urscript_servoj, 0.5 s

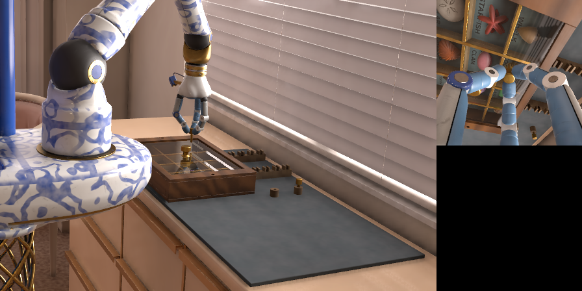R joints -29 46 14 89 -14 48 60, 469 325 119, -1 0 -100, 98 -20 -1, 10, tips 0 -14 146, 11 6 146, -11 6 146. Torso joints 540. Base. Camera -324 -1386 614, 44 86 -27, 90 -44 7
servoj([-0.4980, 0.7957, 0.2514, 1.5460, -0.2371, 0.8342, 1.0427])
rq_move(237)
set_thumb([0.000, -0.014, 0.146])
set_index([0.011, 0.006, 0.146])
set_middle([-0.011, 0.006, 0.146])
set_torso([0.540])
set_base([0.000, 0.000, 0.0000])

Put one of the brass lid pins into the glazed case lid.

servoj([-0.6991, 0.8904, 0.2455, 1.3615, -0.2347, 0.9149, 1.1807])
rq_move(255)
set_thumb([0.000, -0.004, 0.141])
set_index([-0.002, -0.001, 0.138])
set_middle([0.002, -0.001, 0.138])
